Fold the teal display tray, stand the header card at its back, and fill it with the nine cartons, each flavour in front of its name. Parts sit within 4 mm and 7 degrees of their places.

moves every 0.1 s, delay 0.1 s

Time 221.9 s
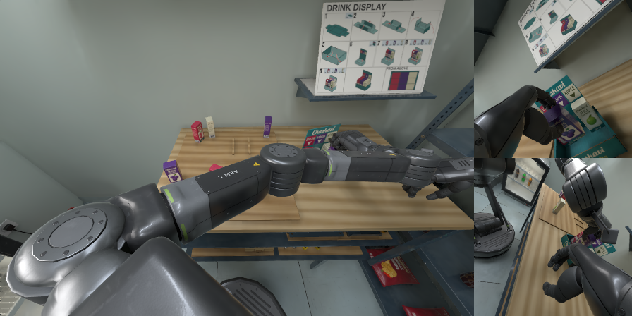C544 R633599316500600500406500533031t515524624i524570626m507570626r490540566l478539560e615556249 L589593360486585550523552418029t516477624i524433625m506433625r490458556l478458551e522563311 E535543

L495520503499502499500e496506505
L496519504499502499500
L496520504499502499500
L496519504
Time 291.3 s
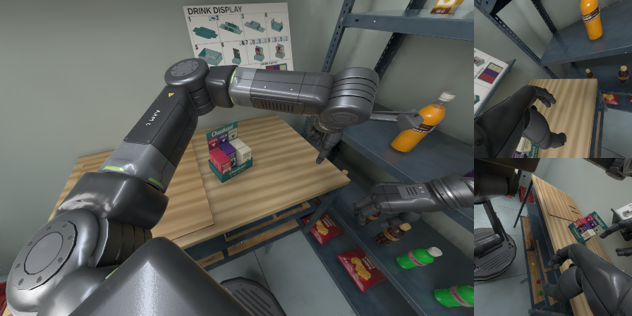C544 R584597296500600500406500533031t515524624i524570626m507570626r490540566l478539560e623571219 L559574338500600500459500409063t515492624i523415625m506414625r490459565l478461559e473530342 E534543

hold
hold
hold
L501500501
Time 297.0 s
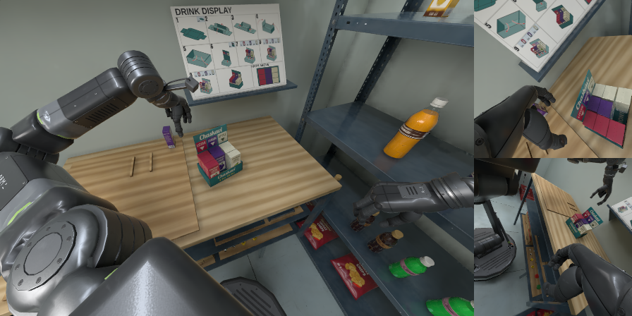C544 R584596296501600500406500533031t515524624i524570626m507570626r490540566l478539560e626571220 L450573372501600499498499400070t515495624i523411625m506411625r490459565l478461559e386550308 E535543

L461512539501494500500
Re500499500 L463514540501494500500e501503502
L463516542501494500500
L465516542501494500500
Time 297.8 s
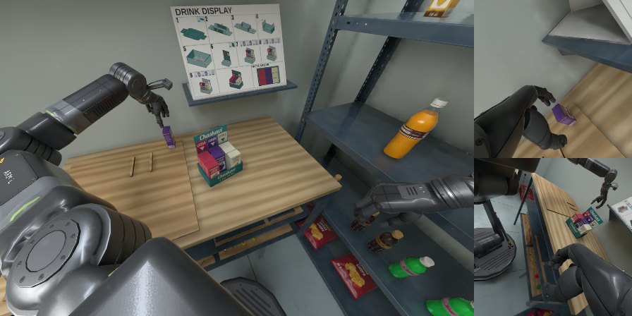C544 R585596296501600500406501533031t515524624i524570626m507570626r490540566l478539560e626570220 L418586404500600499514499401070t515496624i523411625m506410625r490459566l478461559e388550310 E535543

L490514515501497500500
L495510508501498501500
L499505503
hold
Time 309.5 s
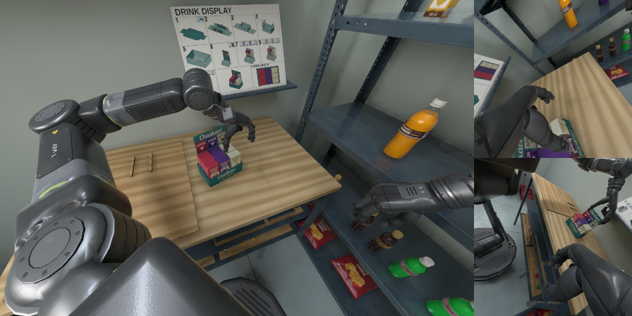C544 R584596296501600500406501533031t515524624i524570626m507570626r490540566l478539560e626571220 L500581356499600499418499443088t515505625i524402626m506402626r490460566l478461559e404546329 E535543

L531490488501500499500
L525492490
L517494493
L511495495
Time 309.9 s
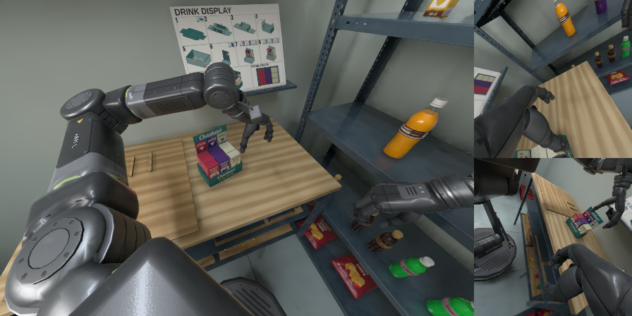C544 R584596296501600500406501533031t515524624i524570626m507570626r490540566l478539560e625571220 L515577351500600500418500443088t515505625i524402626m506402626r490460566l478461559e416543337 E535543

L505497497
hold
hold
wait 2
L499499499501499500500
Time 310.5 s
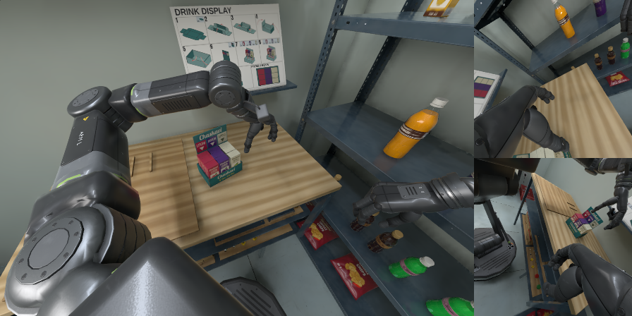C544 R584596296500600500406500533031t515524624i524570626m507570626r490540566l478539560e626571220 L517576350500600500418500443088t515505625i524402626m506402626r490460566l478461559e419542338 E535543

hold
L499499499
hold
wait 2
B492501500
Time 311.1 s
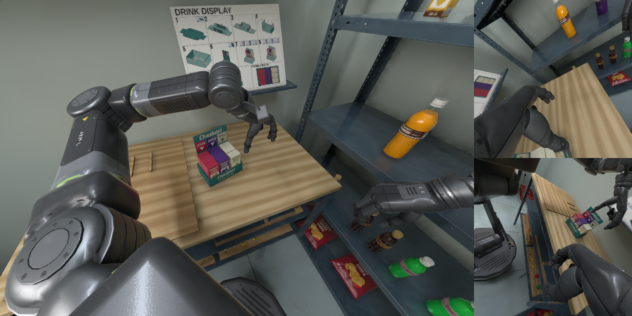C544 R584596296500600500406500533031t515524624i524570626m507570626r490540566l478539560e626571220 L517576350500600501419500442088t515505625i524402626m506402626r490460566l478461559e419542338 E535543

B478503500
B463506500
B452507500
B446508500
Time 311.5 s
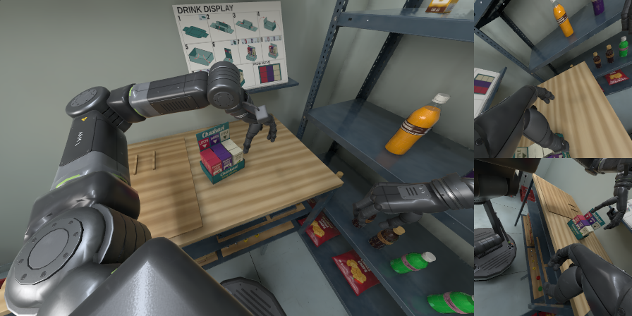C545 R583596295500600500406500533031t515524624i524570626m507570626r490540566l478539560e624570217 L516577349499600500419500442088t515505625i524402626m506402626r490460566l478461559e416542336 E534543

B448508500
B456507500
B467505500
B481503500
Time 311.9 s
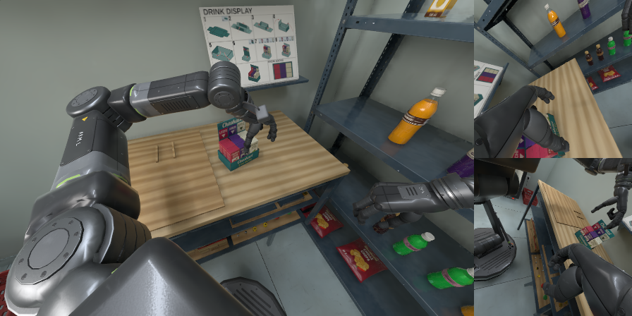C544 R585595296501600500406501533031t515524624i524570626m507570626r490540566l478539560e627571222 L517576351500600501419501442088t515505625i524402626m506402626r490460566l478461559e421543340 E535543

hold
hold
hold
hold
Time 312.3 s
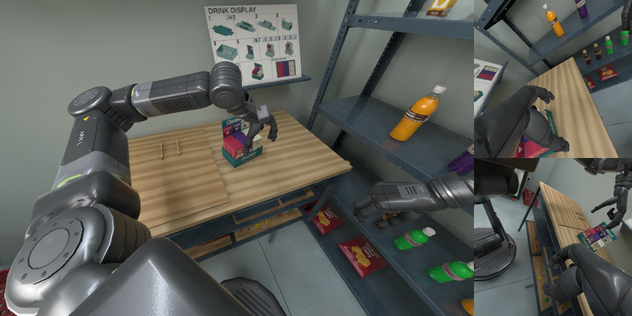C544 R585596296501600500406501533031t515524624i524570626m507570626r490540566l478539560e626571221 L517576351500600501419500442088t515505625i524402626m506402626r490460566l478461559e420543339 E535543

hold
hold
hold
hold
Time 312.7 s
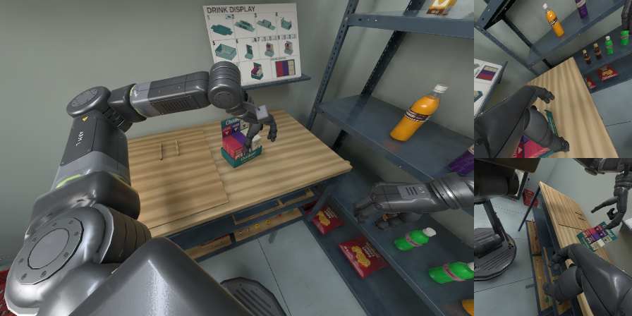C544 R584596296501600500406501533031t515524624i524570626m507570626r490540566l478539560e626571220 L516576350500600501419500442088t515505625i524402626m506402626r490460566l478461559e419542338 E535543

hold
hold
L494503505506500497500
L486507511512499494500
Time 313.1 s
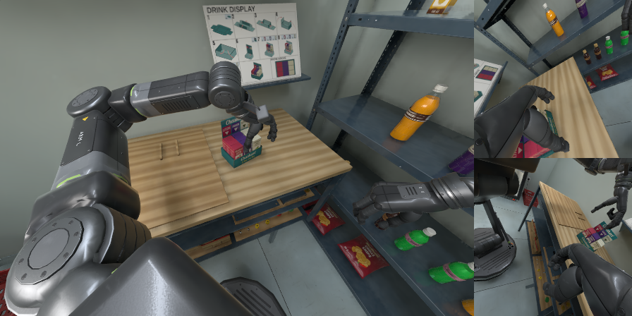C544 R584596296500600500406500533031t515524624i524570626m507570626r490540566l478539560e625571220 L517576350500600501419500442088t515505625i524402626m506402626r490460566l478461559e419542338 E535543

L478513518518498491500
L474516524523498488500
L472518526525498488500
L472518526525498488500
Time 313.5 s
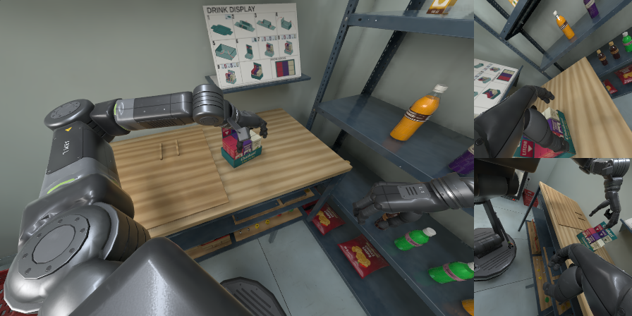C544 R584596296500600500406500533031t515524624i524570626m507570626r490540566l478539560e625571220 L511580357509598520420519442088t515505625i524402626m506402626r490460566l478461559e406548331 E535543

L476517522523498489500
L481516519520499490500
L486516516516499492500
L490518515512499495500
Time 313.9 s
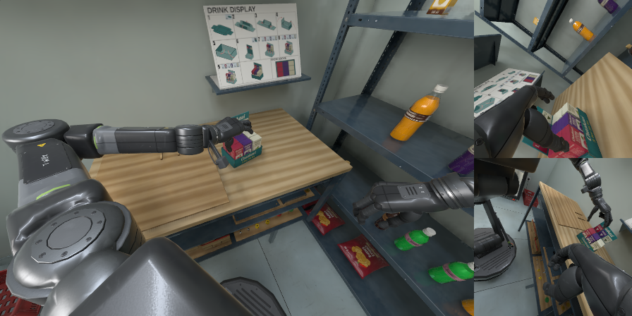C544 R584596296500600500406500533031t515524624i524570626m507570626r490540566l478539560e626571220 L500588370525581553429553453088t515505625i524402626m506402626r490460566l478461559e394551319 E535543

L494521513507500497500
L498522511
L501523510
L502523508
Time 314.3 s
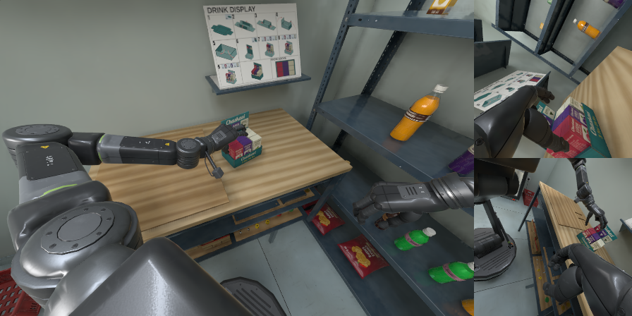C544 R584596296501600500406501533031t515524624i524570626m507570626r490540566l478539560e626571220 L497597376529573562432561460088t515505625i524402626m506402626r490460566l478461559e393553318 E535543

L502521507
L501515505
L501508503
hold
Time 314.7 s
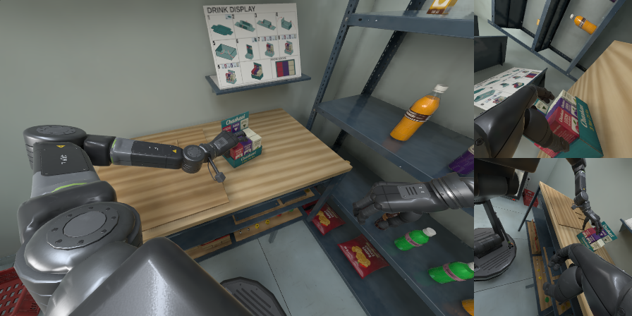C544 R584596296501600500406501533031t515524624i524570626m507570626r490540566l478539560e626571220 L498606379529573562432561460088t515505625i524402626m506402626r490460566l478461559e396555321 E535543

L500500499
hold
hold
L503498500
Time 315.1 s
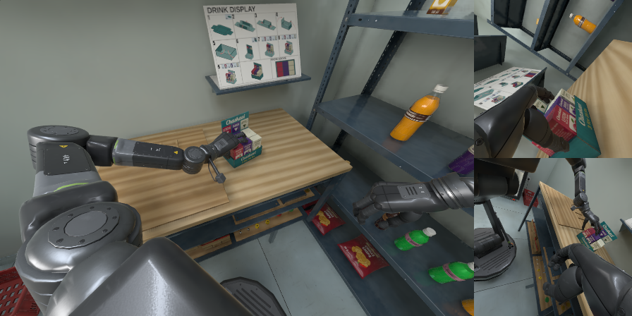C544 R584596296501600500406501533031t515524624i524570626m507570626r490540566l478539560e626571220 L498607379529573562432561460088t515505625i524402626m506402626r490460566l478461559e397556322 E535543

L505498501
L506498502
L505499502
L503499501
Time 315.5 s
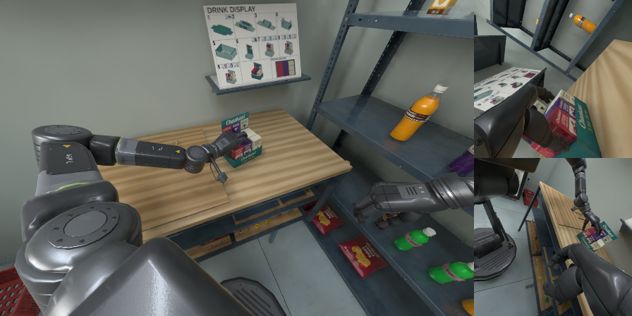C544 R584596296501600500406501533031t515524624i524570626m507570626r490540566l478539560e626571220 L499607380529573562432561460088t515505625i524402626m506402626r490460566l478461559e398556323 E535543

L502499500
L502499500
hold
L501499500
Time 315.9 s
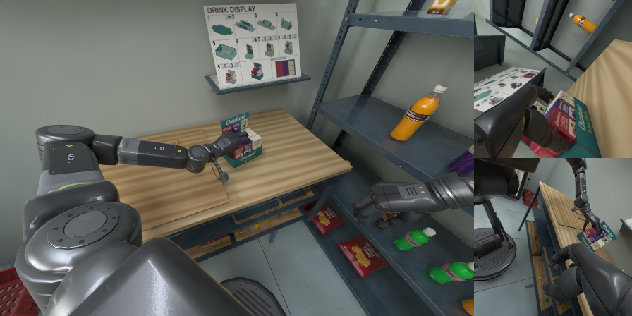C544 R584596296501600500406501533031t515524624i524570626m507570626r490540566l478539560e626571220 L500607381529573562432561459089t515505625i524402626m506402626r490460566l478461559e398557323 E535543

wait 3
L501499500
L502499501
hold
Lt501499500
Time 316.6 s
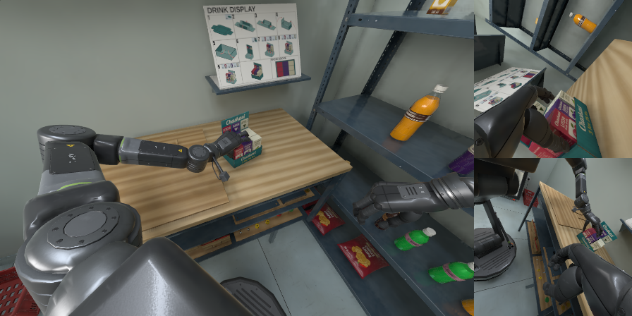C544 R584596296501600500406501533031t515524624i524570626m507570626r490540566l478539560e626571220 L500607381528573562432561459089t515506624i524402626m506402626r490460566l478461559e399557324 E535543

Lt501498500
L501500499
hold
Lt501498500
L502499500
Lt501497501
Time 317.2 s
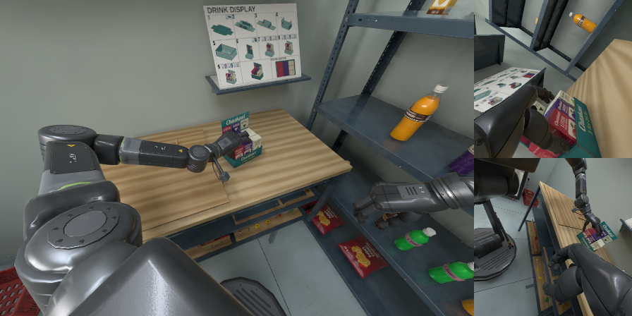C544 R584596296501600500406501533031t515524624i524570626m507570626r490540566l478539560e626571220 L501607381528573562432561459089t515506624i524402626m506402626r490460566l478461559e399557324 E535543

L502499500t501497501
L502499500
Lt501496501
hold
Lt502495501
hold
L501499500
L501498500
Lt502494502
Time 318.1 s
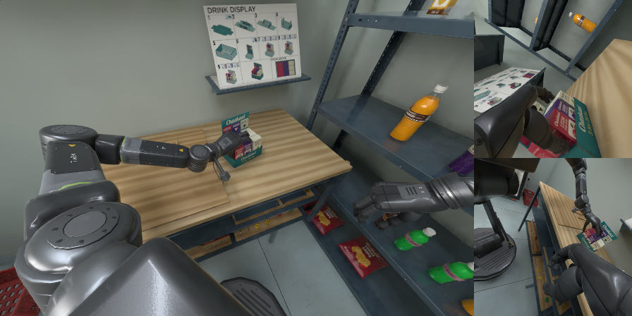C544 R584596296501600500406501533031t515524624i524570626m507570626r490540566l478539560e626571220 L501607381528573562432561459090t515506624i524402626m506402626r490460566l478461559e400557324 E535543

L501497500
Lt501495501
hold
Lt500497500
L501499499t499497500
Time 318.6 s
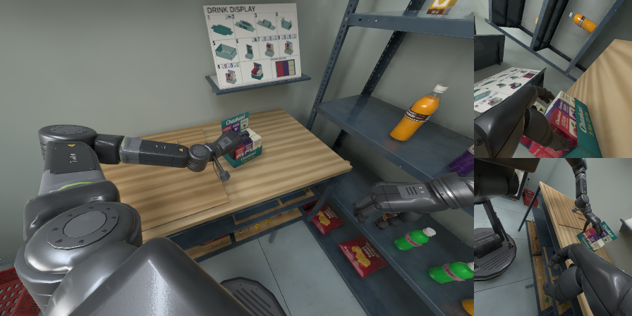C544 R584596296501600500406501533031t515524624i524570626m507570626r490540566l478539560e626571220 L501607381528573562432561459087t516504625i524402626m506402626r490460566l478461559e399557324 E535543

hold
L500499498t499498500
L497498496
L494496494
L493493493t499501500
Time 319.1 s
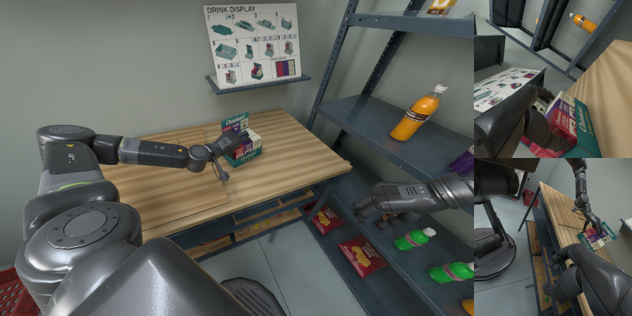C544 R584596296501600500406501533031t515524624i524570626m507570626r490540566l478539560e626571220 L500606380529573562432561459086t515502625i524402626m506402626r490460566l478461559e399557324 E535543

L494489492t500502500
L497483493t500503500
L499484495
L500491497
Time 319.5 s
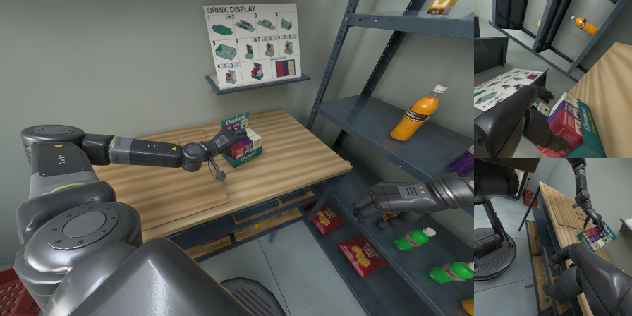C544 R584596296501600500406501533031t515524624i524570626m507570626r490540566l478539560e626571220 L498601378529573562432561459088t515505625i524402626m506402626r490460566l478461559e396555321 E535543

hold
hold
L503489500
L506478500
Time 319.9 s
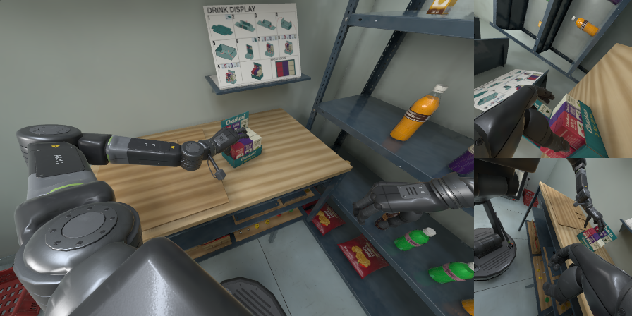C544 R584596296501600500406501533031t515524624i524570626m507570626r490540566l478539560e626571220 L498600378528573562432561459089t515505625i524402626m506402626r490460566l478461559e395554320 E535543

L510473503499500502500
L511477506497500505500
L511483509494502509500
L511489510490504513500e513491515
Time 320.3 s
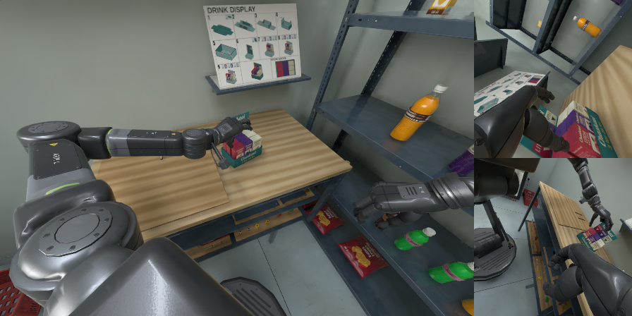C544 R584596296501600500406501533031t515524624i524570626m507570626r490540566l478539560e626571220 L502591380525576560429556458089t515505625i524402626m506402626r490460566l478461559e396553322 E535543

L511494512488505515500
L513496514487505517500
L513499514485506518500
L514498514485506519500
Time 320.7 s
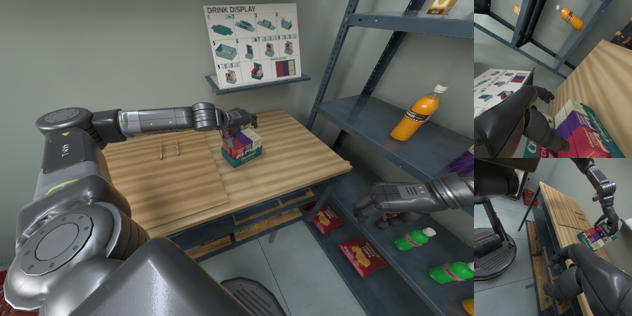C544 R584596296501600500406501533031t515524624i524570626m507570626r490540566l478539560e626571220 L506589385510589544416532455089t515505625i524402626m506402626r490460566l478461559e404549329 E535543

L514498514486506519500
L514499514486505518500
L514499515486505518500
L514498515486505518500
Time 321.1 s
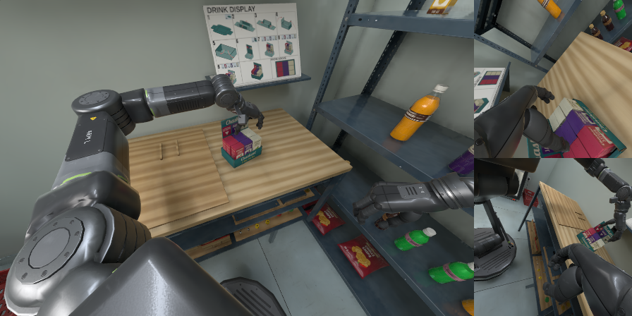C544 R584596296501600500406501533031t515524624i524570626m507570626r490540566l478539560e626571220 L510590391488596524409499459089t515505625i524402626m506402626r490460566l478461559e420544339 E535543

L513499514487505518500
L513499514487505518500
L512501513487505517500
L510503511488505516500
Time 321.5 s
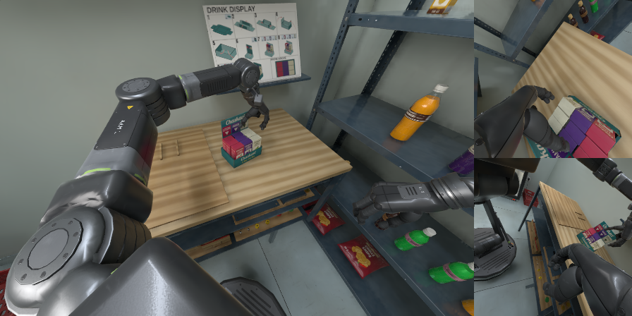C544 R584596296501600500406501533031t515524624i524570626m507570626r490540566l478539560e625570220 L515590397464593507410468470089t515505625i524402626m506402626r490460566l478461559e442540346 E535543

L507505509491504513500
L505506506493503510500
L502511504
L500517503499500502500e513505499
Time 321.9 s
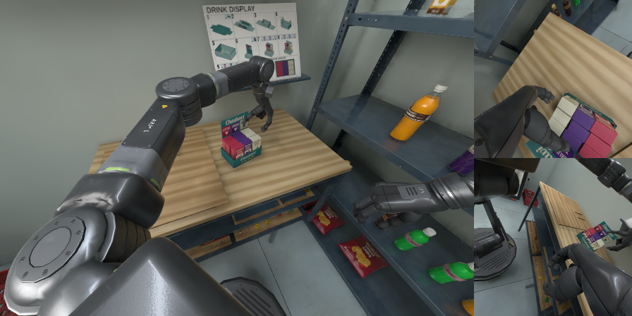C544 R584596295500600500406500533031t515524624i524570626m507570626r490540566l478539560e625570220 L517592400449586497416449480089t515505625i524402626m506402626r490460566l478461559e464540346 E535543

L498521502
L497522500
L496521498
L496517498
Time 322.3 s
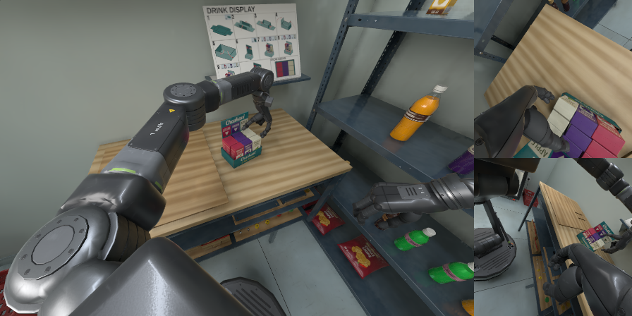C544 R584596296500600500406500533031t515524624i524570626m507570626r490540566l478539560e625571220 L517602400448585496417448480089t515505625i524402626m506402626r490460566l478461559e466543346 E535543

L497511497
L496509496
L496505497
hold
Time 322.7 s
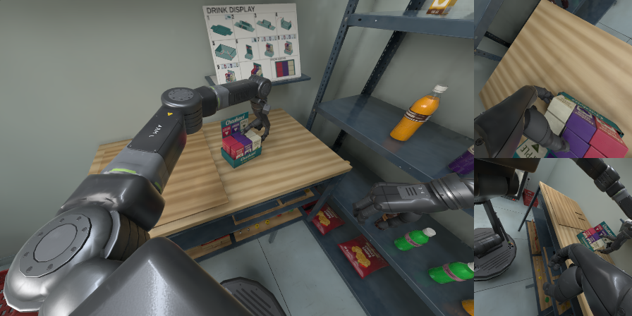C544 R584596296500600500406500533031t515524624i524570626m507570626r490540566l478539560e625571220 L516607400448586496417449480089t515505625i524402626m506402626r490460566l478461559e464546347 E535543

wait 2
L499499498
L498499498
L497498498
L498498498
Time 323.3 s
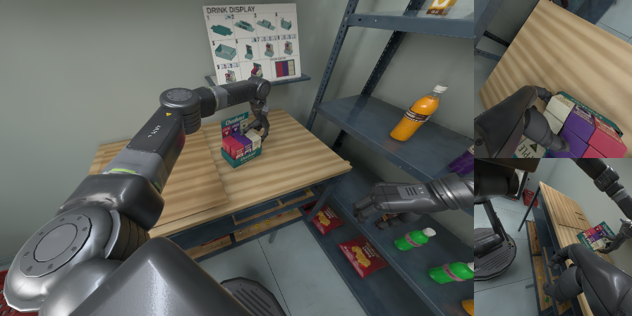C544 R584596296500600500406500533031t515524624i524570626m507570626r490540566l478539560e625571220 L515607399448586497417449480089t515505625i524402626m506402626r490460566l478461559e462547347 E535543

L498499498
L498499498
hold
hold
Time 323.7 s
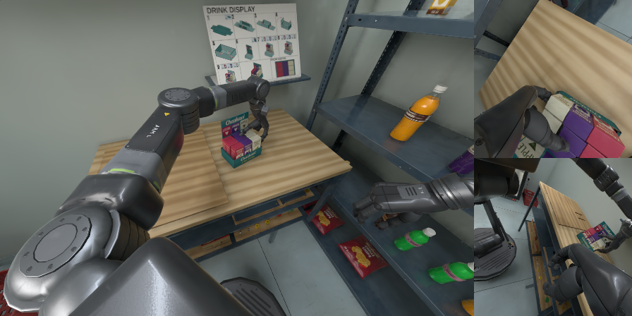C544 R584596296500600500406500533031t515524624i524570626m507570626r490540566l478539560e625571220 L515607399448586497416449480089t515505625i524402625m506402626r490460566l478461559e461546347 E535543

hold
L499499498
hold
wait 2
L498499498
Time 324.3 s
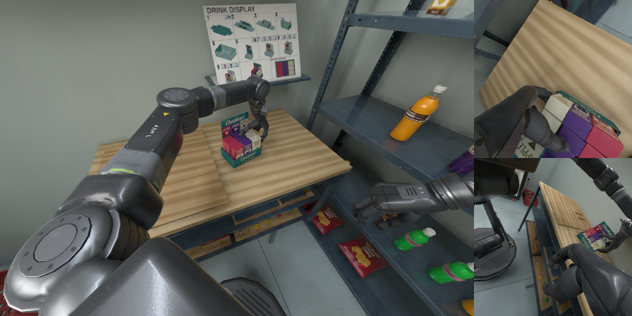C544 R584596296500600500406500533031t515524624i524570626m507570626r490540566l478539560e625571220 L514607399448586497416449480089t515505625i524401625m506402626r490460566l478461559e461546347 E535543

hold
Li500501500
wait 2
Li501502501
hold
L498498498i501503501
Li500503500
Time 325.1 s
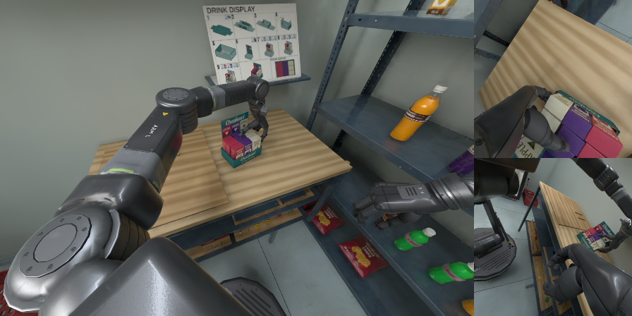C544 R584596296500600500406500533031t515524624i524570626m507570626r490540566l478539560e625571220 L514607399448586497416449480089t515505625i524400625m506402626r490460566l478461559e460546347 E535543

hold
Li500503500
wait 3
L499499498i501504501
hold
hold
Li500504501
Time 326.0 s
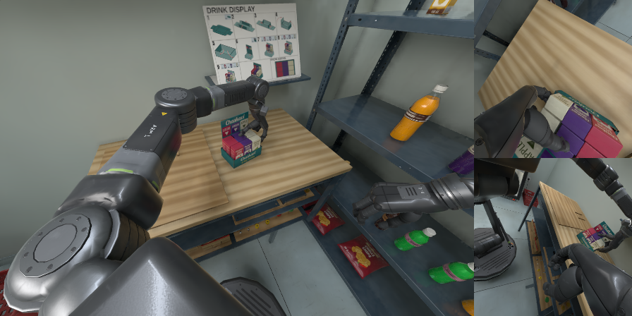C544 R584596296500600500406500533031t515524624i524570626m507570626r490540566l478539560e625571219 L514607398448586497417449480089t515505625i524401625m506402626r490460566l478461559e460546347 E535543

hold
hold
L503497501t500506499i500500501m500493500
L507495503t500507499i500497501m500492500
L511491503i500496500
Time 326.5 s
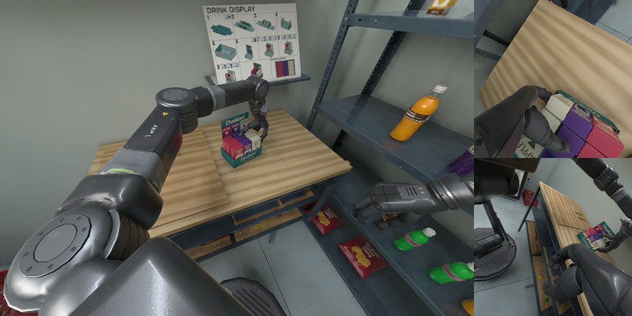C544 R584596296500600500406500533031t515524624i524570626m507570626r490540566l478539560e625571220 L514607399448586496417449480090t515506624i524402626m507401626r490460566l478461559e460546347 E535543

L511487501i500494498
L512480499
L513474496
L515472492500500499500
